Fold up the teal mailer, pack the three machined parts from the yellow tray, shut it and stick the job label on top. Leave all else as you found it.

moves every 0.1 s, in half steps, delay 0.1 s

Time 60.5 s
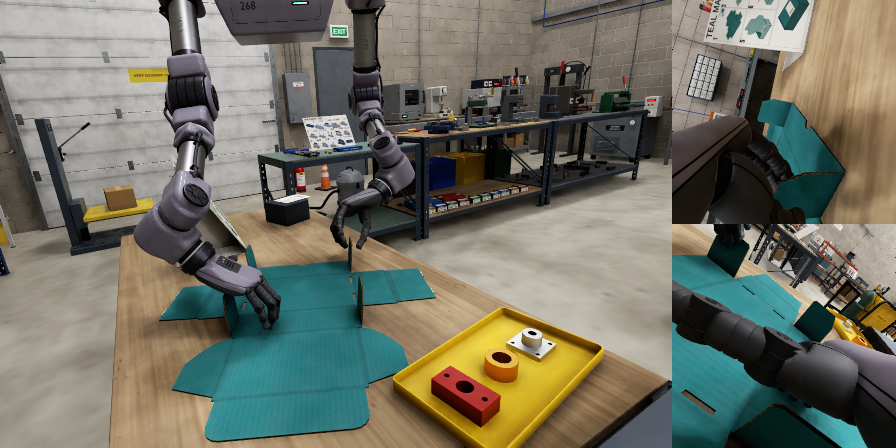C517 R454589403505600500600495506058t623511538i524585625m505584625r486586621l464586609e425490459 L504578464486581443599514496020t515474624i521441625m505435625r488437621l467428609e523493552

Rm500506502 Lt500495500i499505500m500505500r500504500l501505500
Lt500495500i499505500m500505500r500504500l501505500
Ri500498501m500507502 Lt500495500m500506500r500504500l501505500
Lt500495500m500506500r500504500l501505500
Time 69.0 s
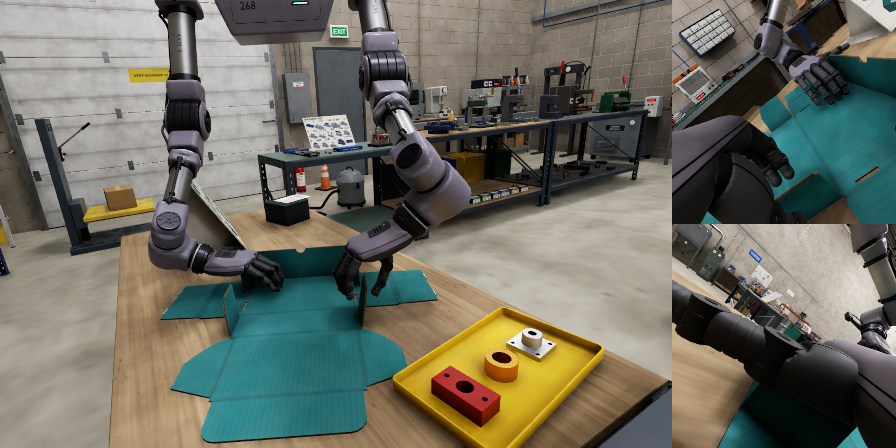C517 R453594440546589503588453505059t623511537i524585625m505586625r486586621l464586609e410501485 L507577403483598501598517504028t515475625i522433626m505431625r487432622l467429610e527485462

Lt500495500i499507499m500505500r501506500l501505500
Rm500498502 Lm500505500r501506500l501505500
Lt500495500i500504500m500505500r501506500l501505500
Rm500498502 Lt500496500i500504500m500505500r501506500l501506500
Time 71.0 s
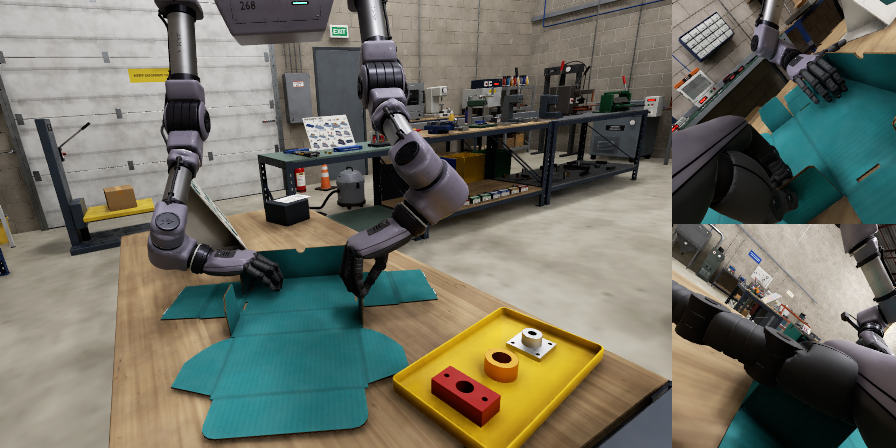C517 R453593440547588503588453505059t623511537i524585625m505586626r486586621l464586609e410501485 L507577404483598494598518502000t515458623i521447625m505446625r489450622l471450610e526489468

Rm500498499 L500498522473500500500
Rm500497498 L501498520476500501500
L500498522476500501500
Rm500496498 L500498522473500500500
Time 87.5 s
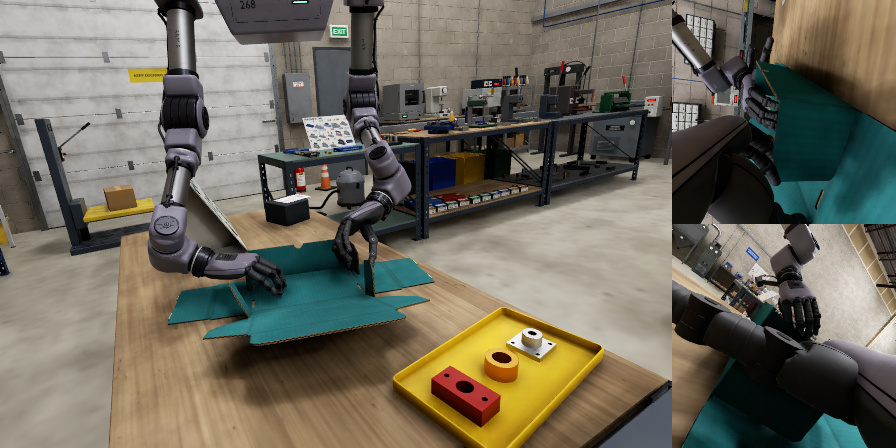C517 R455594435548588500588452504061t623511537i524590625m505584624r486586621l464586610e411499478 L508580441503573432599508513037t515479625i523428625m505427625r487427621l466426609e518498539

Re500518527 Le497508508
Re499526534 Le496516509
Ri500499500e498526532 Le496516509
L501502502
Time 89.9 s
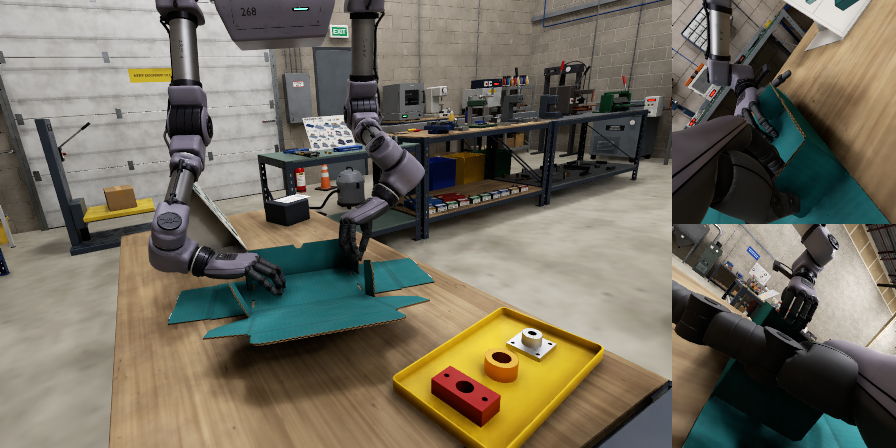C517 R455594435547588499588453504059t623511537i524586626m505585625r486586621l464586610e411504485 L506580451491597478598513517000t515461625i521445626m505447627r488444621l471448609e518503534

L500502500t502478491i499509496m500507496r501508500l501504500
L499502498t504466484i499515493m500510495
Lt505465481i499517491m500512494
Lt505467482i499518491m500513493
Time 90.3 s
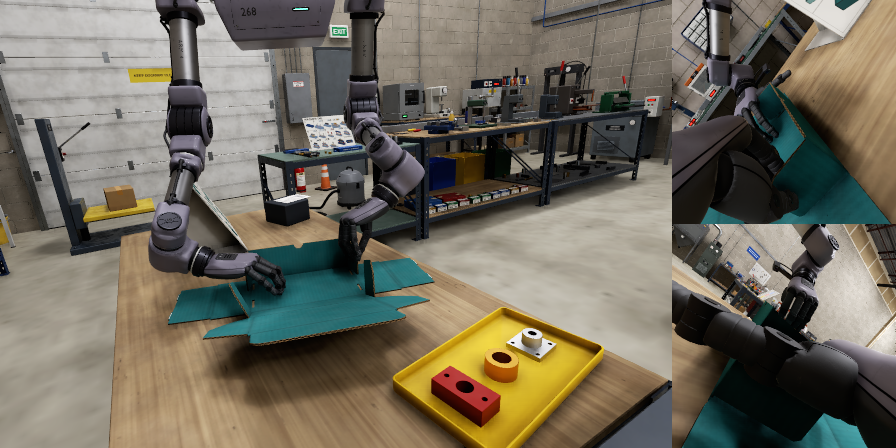C517 R455594435547588500588453504059t623511537i524586626m505585624r486586621l464586610e411504485 L506580451491597478598513517000t515458624i521446625m505447626r489452622l472451609e518503533

R501506506 L500500500
Lt505468483
R499488503500498504500
R497454499499496507500
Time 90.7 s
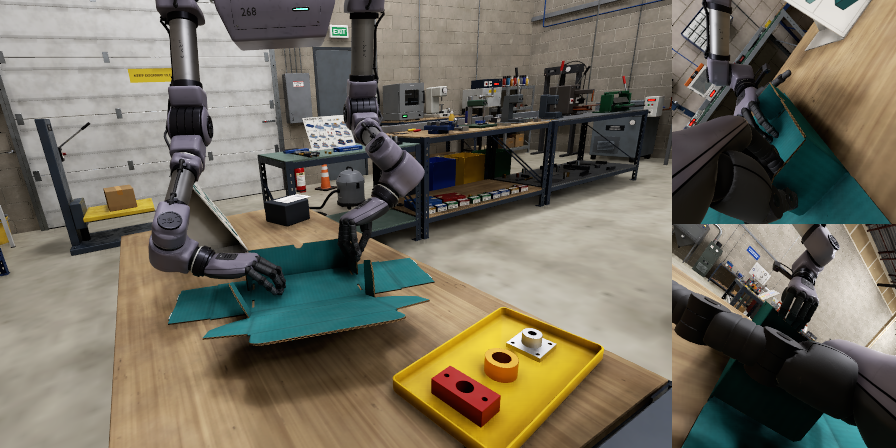C517 R455593435547588500588453504058t623511537i524586626m505584625r486586621l464586610e411504485 L506580451491597477598513517000t515458624i521445625m505447626r489453621l472452609e518503533

R498428492497494508500
R495426485496492509500
R492434479496492509500
R491446478496494509500
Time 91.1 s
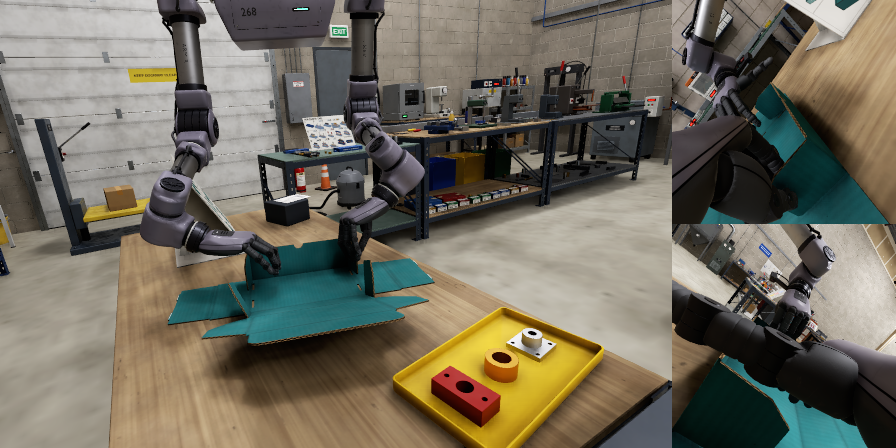C517 R454579433541591500591459510057t623511537i524586626m505581625r486586621l464586610e411505496 L506580451491597477598513517000t515458624i521445625m505447626r489453621l472452609e518503533

R484456472494494510500
R477466462493492508500
R466472450493492508500
R457476441491492509500
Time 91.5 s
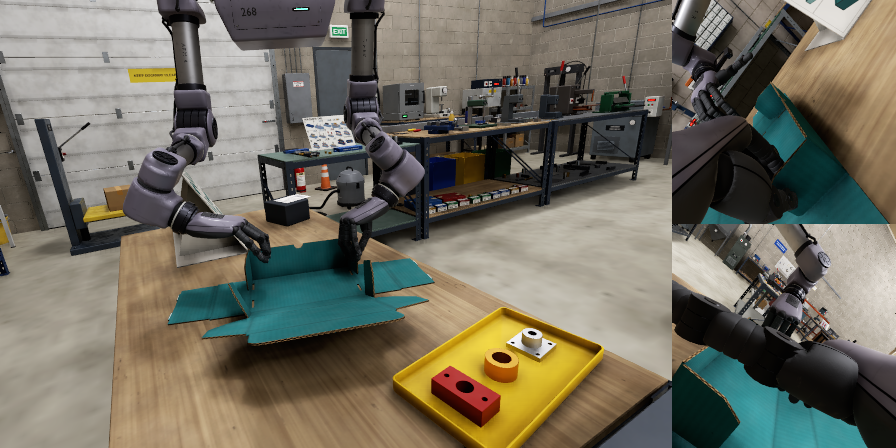C517 R449570424534594497593467517057t623511537i524586626m505581625r486586621l464586610e409505493 L506580451491597477598513517000t515458624i521445625m505447626r489453621l472452609e518503533

R451480438491492509500
R451484442493494508500
R446492446496496509500
R445506454498500510500
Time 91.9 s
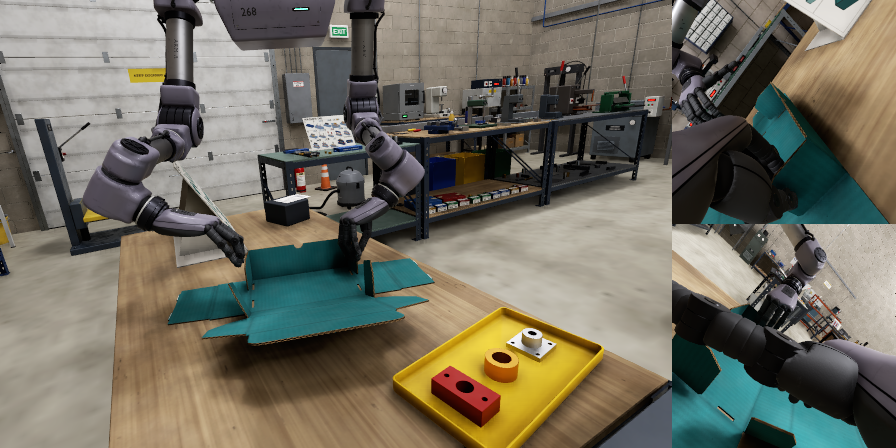C517 R439566412529595493593473523057t623511537i524586626m505581625r486586621l464586610e405503484 L506580451491597477598513517000t515458624i521445625m505447626r489453621l472452609e518503533

R449518461498502510500
R457530468498502510500
R474546479
R496562493499500503500 Lt506469484m500515492
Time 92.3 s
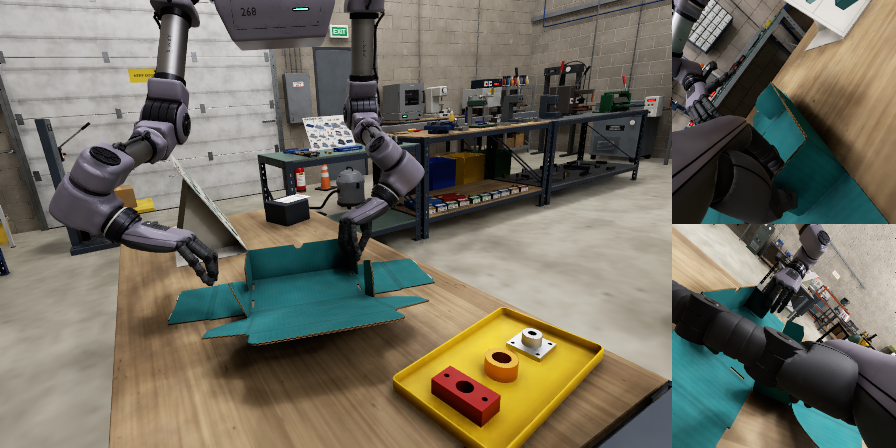C517 R429572404523597492595479523057t623511537i524586626m505581625r486586621l464586610e401500474 L506580451491597477598513517000t515458624i521445625m505447626r489453621l472452609e518503533

R520556504
R547528508
R561506510
R562498511
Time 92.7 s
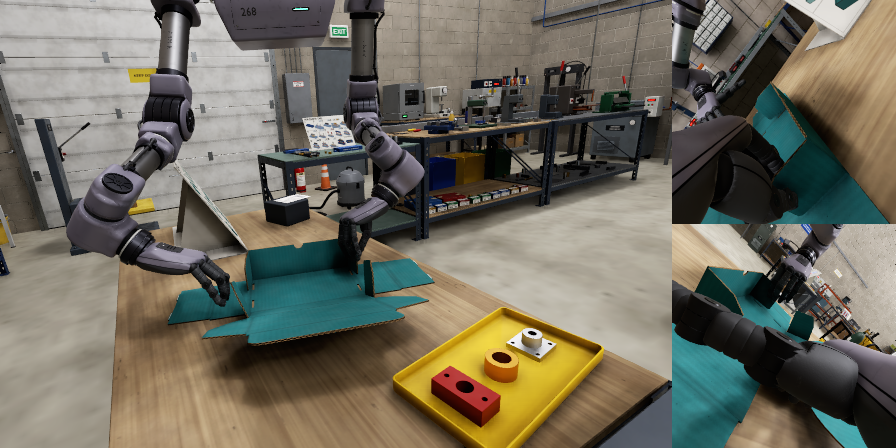C517 R435581405522597492595480523057t623511537i524586626m505581625r486586621l464586610e406499468 L506580451491597477598513517000t515458624i521446625m505447626r489453621l472452609e518503533

R558500509
R557506507
R555516506
R545526504
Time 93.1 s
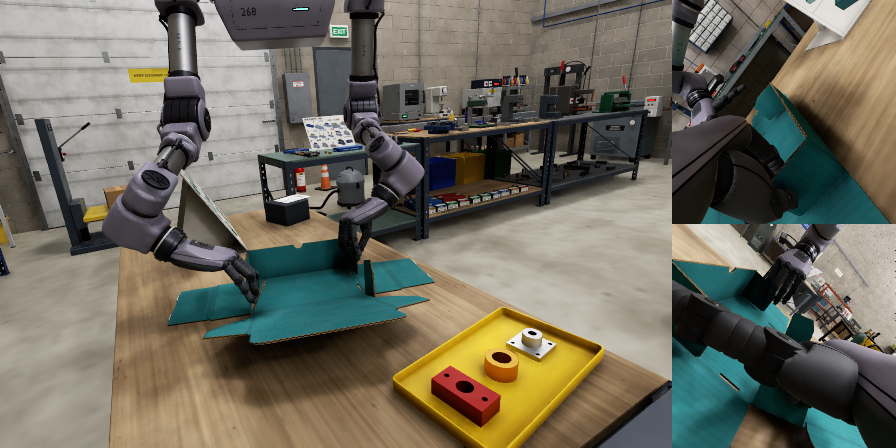C517 R448582407522597492595480523057t623511537i524586626m505581625r486585621l464586610e415500471 L506580451491597477598513517000t515458624i521445625m505447626r489453621l472452609e518503533

R535530503r500502501
R521530503r500503501
R512524501r500503501
R504514500r500501500
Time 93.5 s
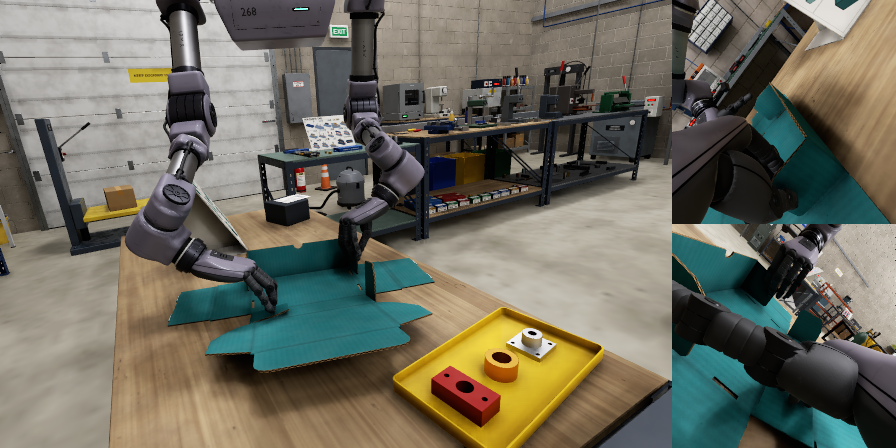C517 R455588407522597492595480523057t623511537i524586626m505580624r486587622l464586610e420497466 L506580451491597477598513517000t515458624i521445625m505447626r489453621l472452609e518503533

R501484502r500499499
R499444507i500499500
R497416521501500497500
R497410538502498490500r500499500
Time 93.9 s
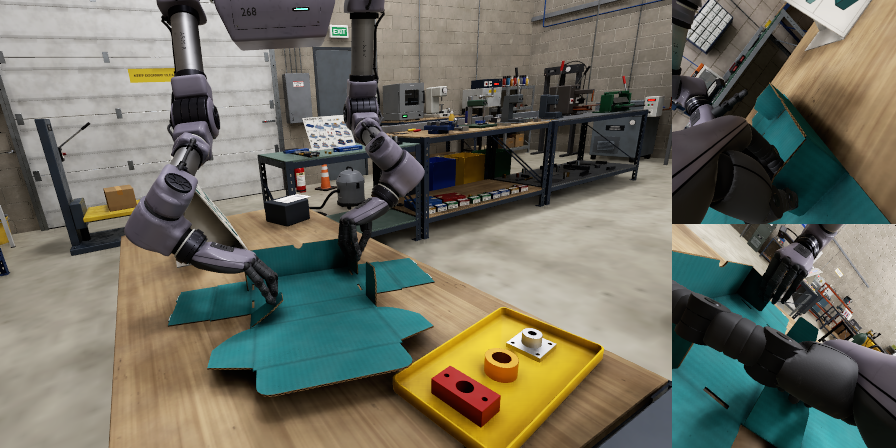C517 R455581408523597492595480523057t623511537i524585626m505581625r486586621l464586610e420500471 L506580451491597477598513517000t515458624i521445625m505447626r489453621l472452609e518503533

R497438553504498482500
R499484565507498479500
R503522572512498479500i500501500
R504542579513498478500
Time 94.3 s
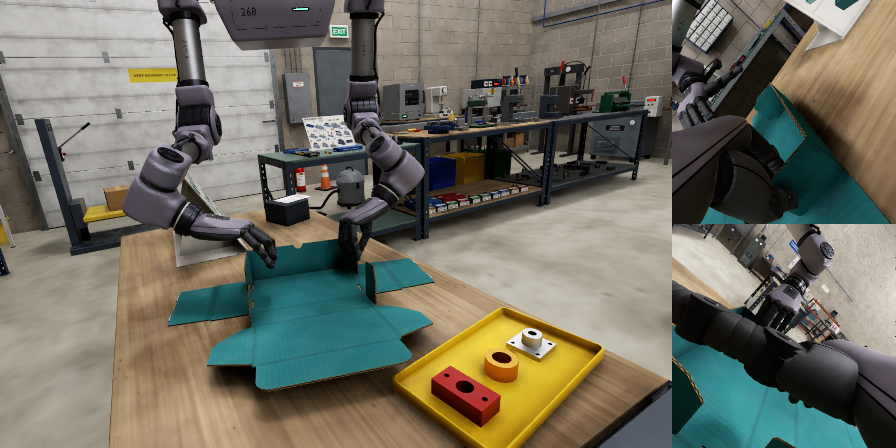C517 R455572423536593497591465523056t623511537i524585625m505581625r486585622l464586610e415505488 L506580451491597477598513517000t515458624i521445625m505447626r489453621l472452609e518503533

R502548575511498481500
R499554574509498487500
R496560567507498492500
R493568557
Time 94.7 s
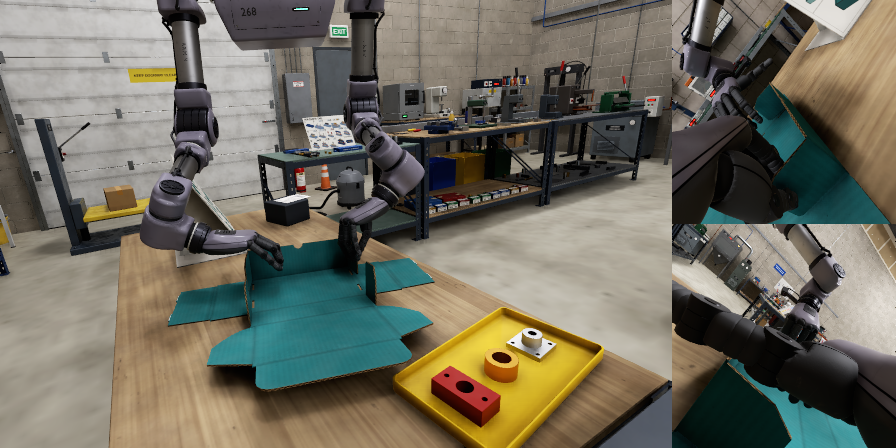C517 R455582437545589504587455521057t623511537i524586625m505581625r486585622l464586610e412505492 L506580451491597477598513517000t515458624i521445625m505447626r489453621l472452609e518503533

R492562538
R495550521
R498530505
R496520506
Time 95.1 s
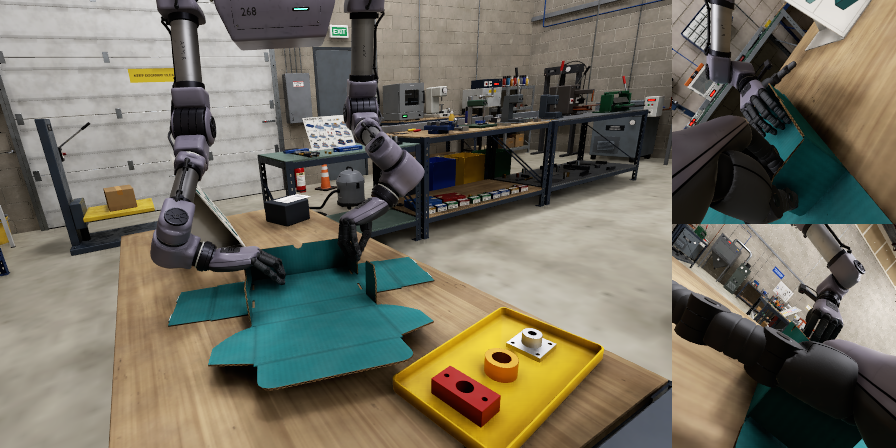C517 R454593443546589504586454521058t623511537i524586625m505583624r486585622l464586610e412504488 L506580450491597478598513517000t515458624i521446625m505447626r489453621l472452609e518503533

R499518512
hold
hold
L499498503500498500500t502484494i499510496m500508496
L497496504t499500500i500501500m500501500
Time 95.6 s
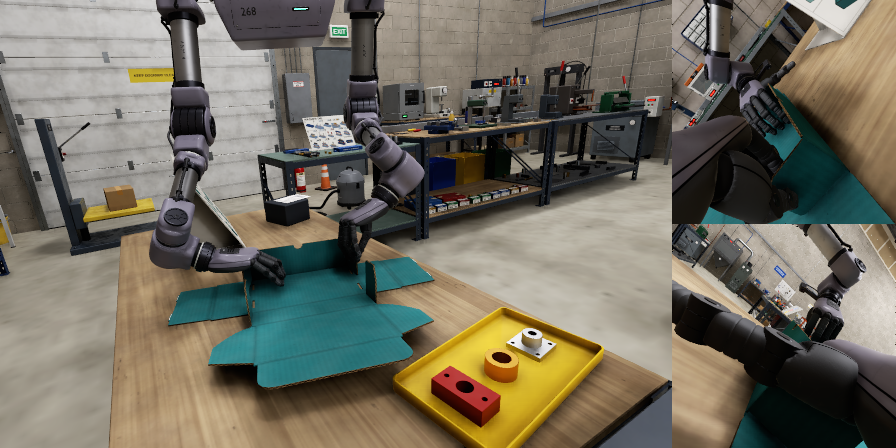C517 R454593443545589505587455521058t623511537i524586625m505584624r486585622l464586610e412504488 L506581450491597478598513517000t515458624i521445625m505447626r489453621l472452609e518503533

L496496502503496501500t500501500i500499500m500499500r500499500l500499500
L497496499i500499500
L499496494507498501500t501499499i500499500m500499499r500498500l500498500
L501494488512498501500t500500499i500498500m500499499r500498500l500498500
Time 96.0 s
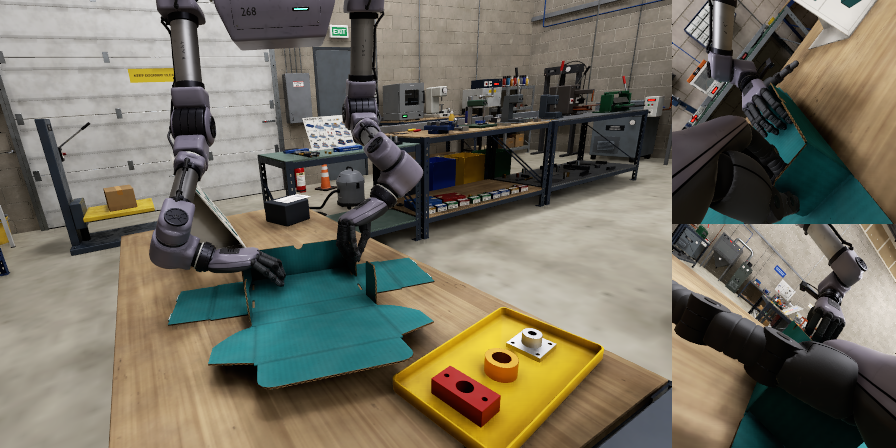C517 R454593443545589505587455521058t623511537i524586625m505584624r486585622l464586610e412504488 L505580450491597479597514519001t515461625i521444625m505445627r489452621l472451609e517503532

L506494477519498502500t500504499i500495500m500495499r499494500l499496500
L509494469525500505500t500509500i501492500m500490500r499489500l497486501
L511492459530500505500t500512500i501489500m500489499r499486501l497484501
L512490453533500504500t500512500i501488500m500490499r499485500l497483500
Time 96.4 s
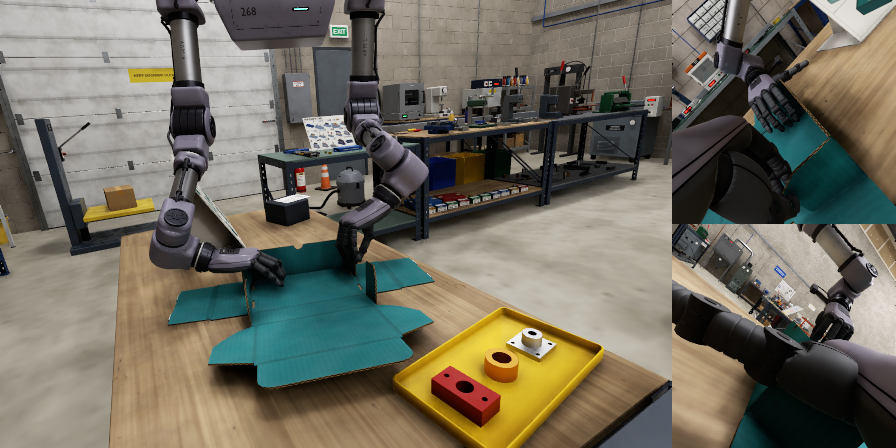C517 R454593443545589505587455521058t623511537i524586625m505584624r486585622l464586610e412504488 L506579444488599494597513522013t515466624i522438625m505438626r488444621l470442610e520505519

L513492451534502505500t500511500i501488500m500491499r499491500l498491499
L514494448532502506500r499490500l499493499
L515494441531500504500i500497500l499495500
L515496436531500504500i500501500
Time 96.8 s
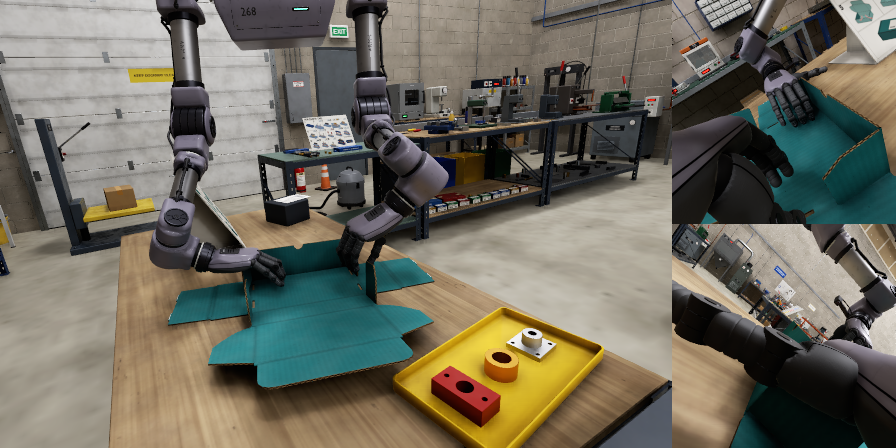C517 R454593443545589505587455521058t623511537i524586625m505584624r486585622l464586610e412504488 L509577433483597519596512524037t515478624i523425625m505428625r487430622l467429609e525504496

L514496444527500504500
L512498452521500503500
L510502457519500502500e512452395
L509500464516500501500e511444401
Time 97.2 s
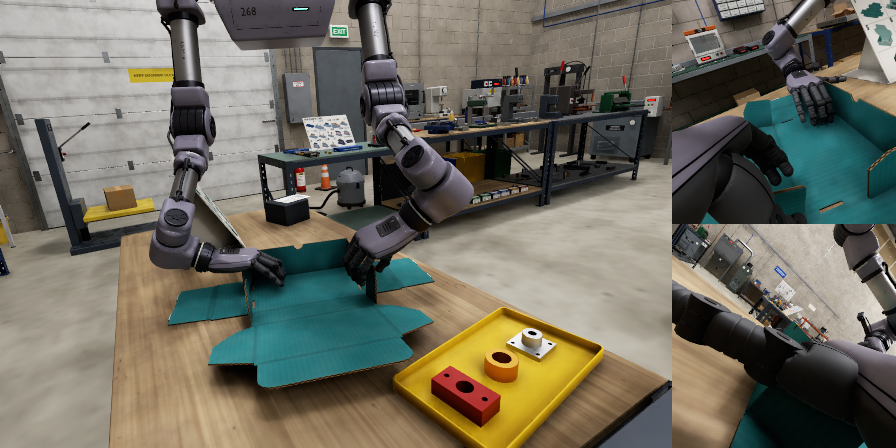C517 R454593443545589505587455521058t623511537i524586625m505584624r486585622l464586610e412505488 L512576421480591537596510526037t515479624i523427625m505427625r487427622l466426610e529494471

L505498484e506462441
Le501486484
hold
hold
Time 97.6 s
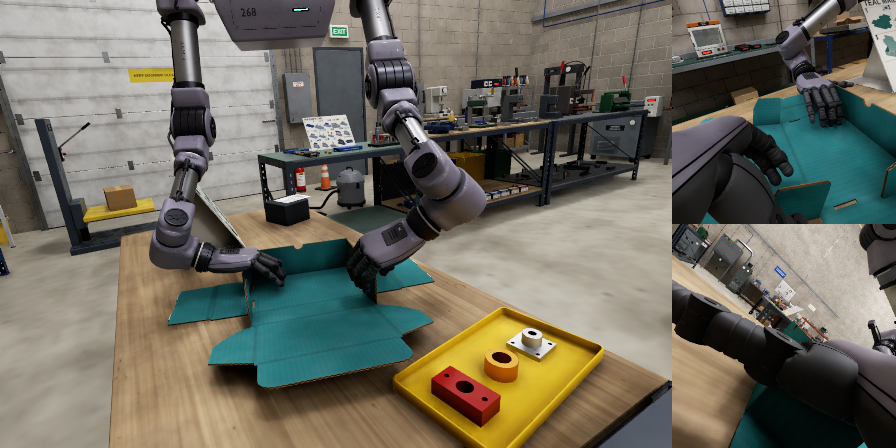C517 R454593443545589505587455521058t623511537i524586625m505584624r486585622l464586610e412505488 L513576418480589542596509527037t515479624i523427625m505427625r487427622l466426610e530489463

hold
hold
L503502505
hold
hold
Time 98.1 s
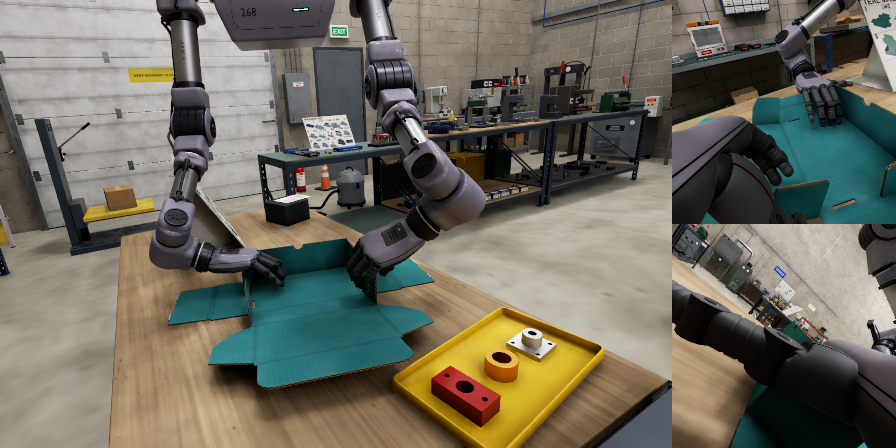C517 R454593443545589505587455521058t623511537i524586625m505584624r486585622l464586610e412505488 L513576418480589542596509527037t515479624i523427625m505427625r487427622l466426610e530489463

hold
Lt500498500i500502500m500502500r500503500l500501500
Lt500495500i500505500m500504500r500506500l501504500
Lm500504500
Li500505500m500504500r501506500l501504500
Lt500497500i500505500m500504500r501506500l501505500
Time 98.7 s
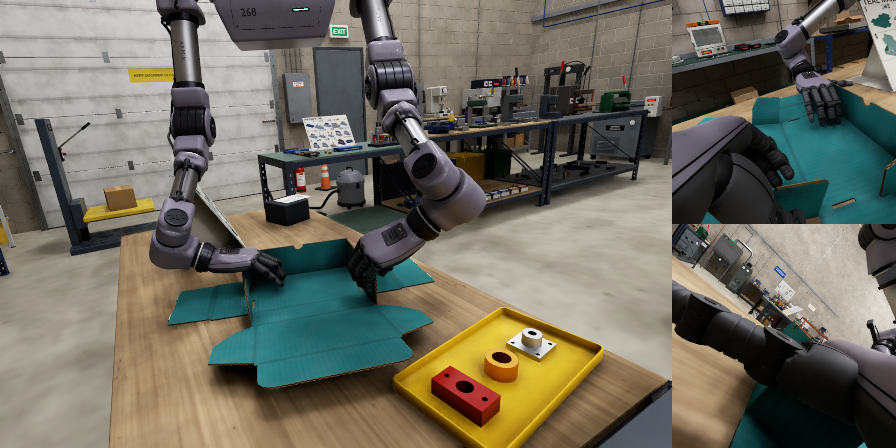C517 R454593443545589505587455521058t623511537i524586625m505584624r486585622l464586610e412505488 L513576418480589542596509527029t515475624i522431625m505431625r487432622l467430610e530489463

Lt500497500i500505500m500504500r501506500l501505500
Li500505500m500504500r501506500l501506500
Lt500497500i500505500m500504500r501506500l501506500
Lt500497500i500505500m500504500r501506500l501506500
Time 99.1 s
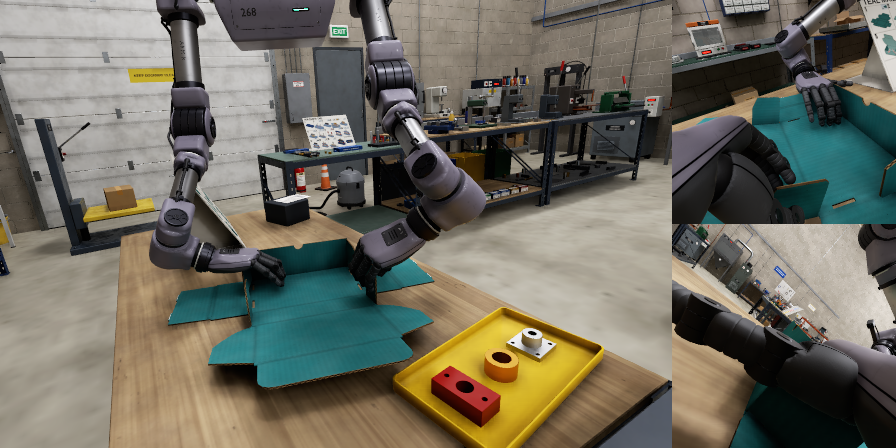C517 R454593443545589505587455521058t623511537i524586625m505584624r486585622l464586610e412505488 L513576418480589542596509527020t515472624i522438625m505436625r488441622l469437610e530489463

Lt500496500i500505500m500504500r501506500l501507500
Lt500496500i500505500m500504500r501506500l501507500
Lt500496500i499505500m500504500l501507499
Lt500496500i499506500m500505500r500503499
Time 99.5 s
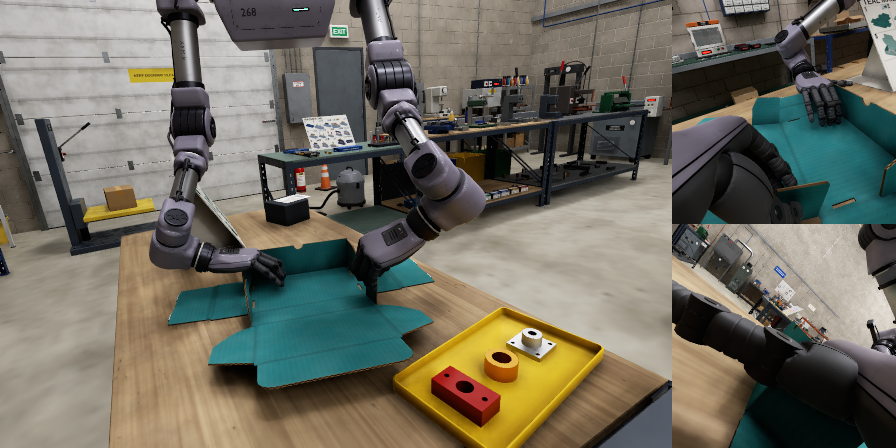C517 R454593443545589505587455521058t623511537i524586625m505584624r486585622l464586610e412505488 L513576418480589542596509527010t515467624i521444626m505441625r489448622l470445610e530489463

Lt500496500i499506500m500505500
Lt500501500m500505500l500501500
Lm500505500
Lt500496499i500503499m500500499l500502500
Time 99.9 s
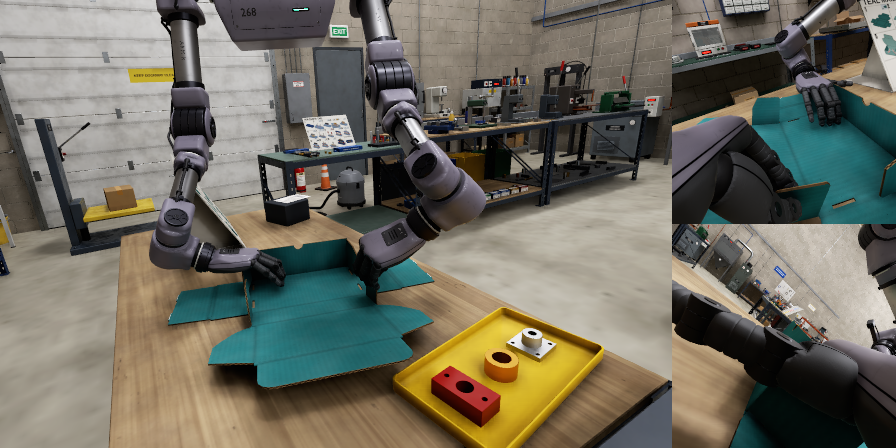C517 R454593443545589505587455521058t623511537i524586625m505584624r486585622l464586610e412505488 L513576418480589542596509527004t515466624i521449626m505446625r489448622l471447609e530489463

Lt501482494i499509496m500502498r500502499l501504500
Lt503469488i499516493m500505497r500504498
Lt504466484i498519491m500507497r500505498
Lt505469485i498520490r500506497
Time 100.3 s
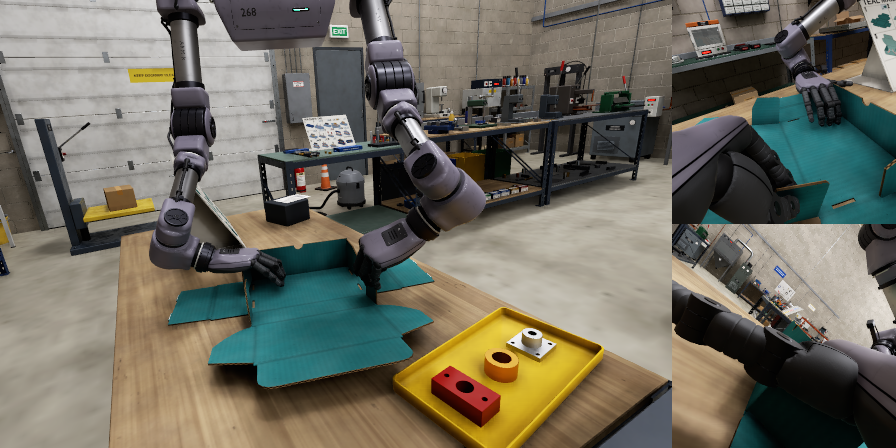C517 R454593443545589505587455521059t623511537i524586625m505584624r486585622l464586610e412505488 L513576418480589542596509527000t515462624i521450625m505448624r489447622l472451609e530489463

Lt505469485i498522489m500508496
hold
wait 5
L501500511489500496500
L496498520478500496500
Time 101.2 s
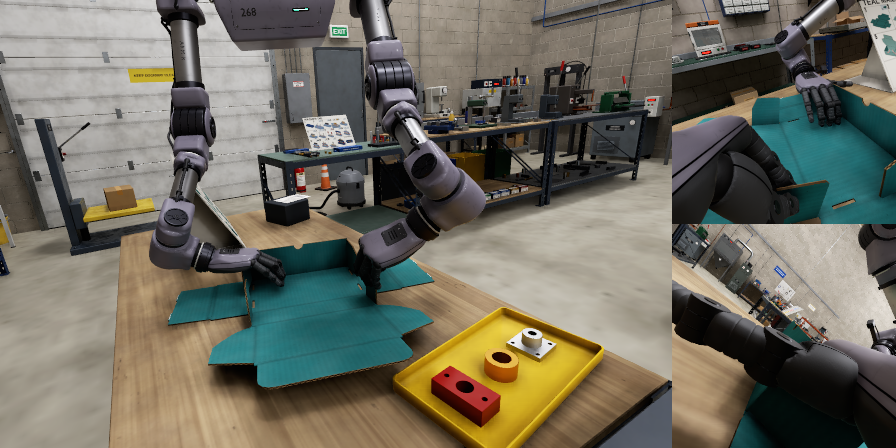C517 R454593442545589505587455521058t623511537i524586625m505584624r486585622l464586610e412505488 L513576418480589541596509527000t514462624i521451625m505449624r489447622l472451609e530489463

L495498530470500495500
L494498532467500492500
L493498535465500493500
L493500535463500494500
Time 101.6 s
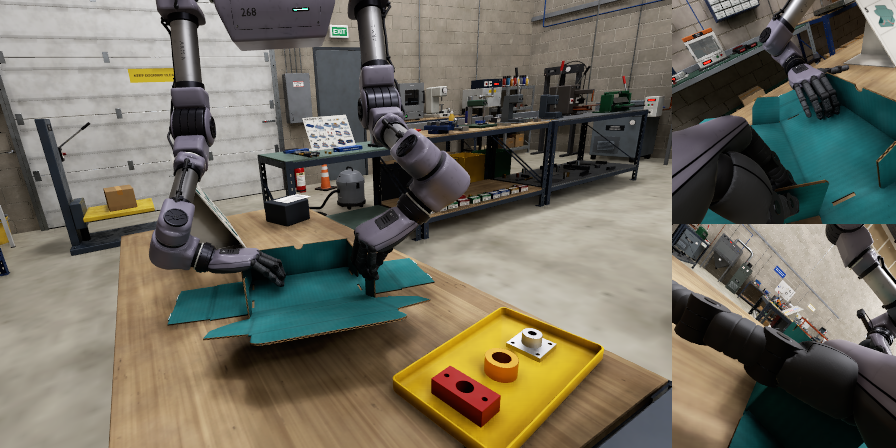C517 R454593442545589505587455521058t623511537i524586625m505584624r486585622l464586610e412505488 L512575421486597519597510524000t514462624i521451625m505449624r489447622l472451609e526501485

L495504534465500493500
L496506536465500493500
L496508536465500493500
L493510535464500491500
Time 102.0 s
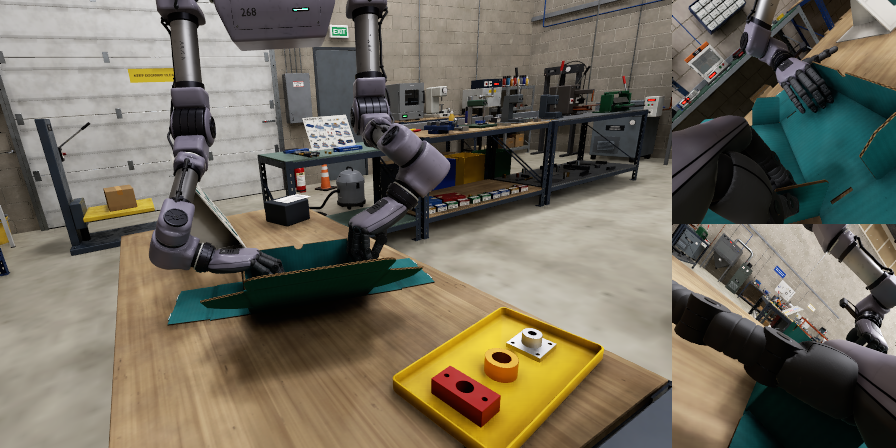C517 R454593443545589505587455521058t623511537i524586625m505584624r486585622l464586610e412505488 L511574426491599492597510521000t514462624i521451625m505449624r489447621l472451609e522505505

L493512535464500491500
L495516534463500494500t506469484
L496518533463500494500
L496520531464500491500
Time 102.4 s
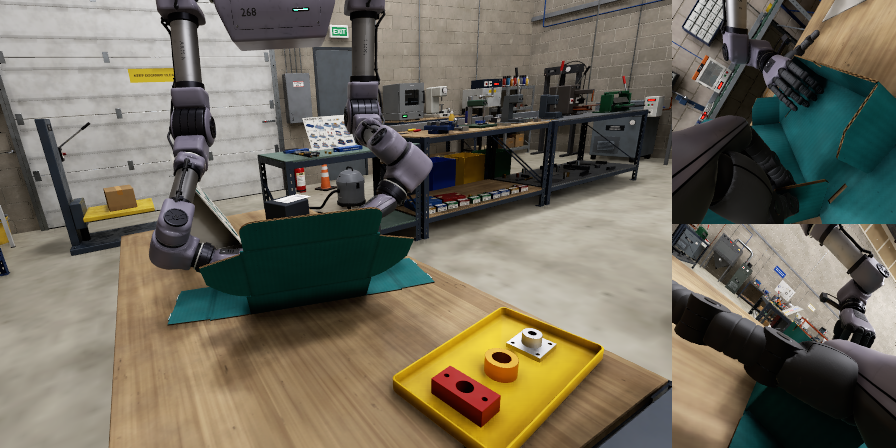C517 R454593443545589505587455521058t623511537i524586625m505584624r486585622l464586610e412505488 L510575431497594466598510518000t514462624i521451625m505449624r489448621l472451609e518505521

L494522532464500491500
L495522530463500494500
L496526529463500494500
L497528526465500493500
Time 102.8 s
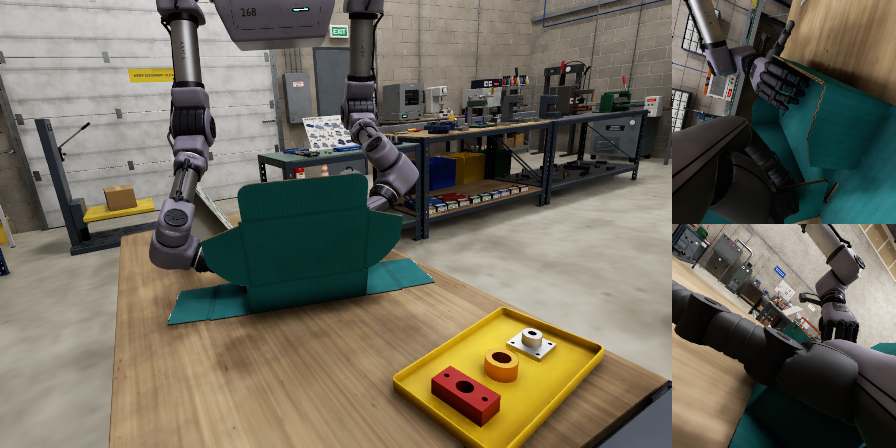C517 R454593443545589505587455521058t623511537i524586625m505584624r486585622l464586610e412505488 L508577436502581441598509516000t514462623i521451625m505449624r489448621l472451609e516503534

L496528522472500494500
L498528519482500496500
L500528518
L501526515t507469485r500504498
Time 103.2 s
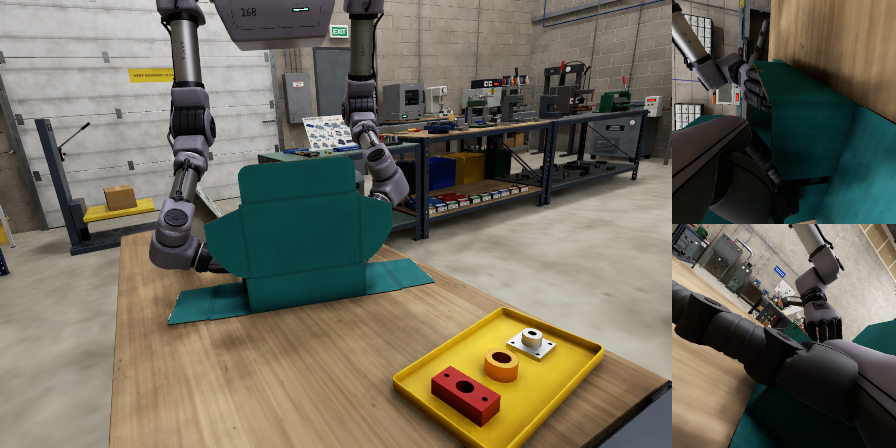C517 R454593443545589505587455521058t623511537i524586625m505584624r486585622l464586610e412505488 L507581440506569428599507514000t514462623i521451625m505449624r489448621l472451609e517501541

L501520511
L501518511t506468484i498519491m500506497r500503499
hold
hold
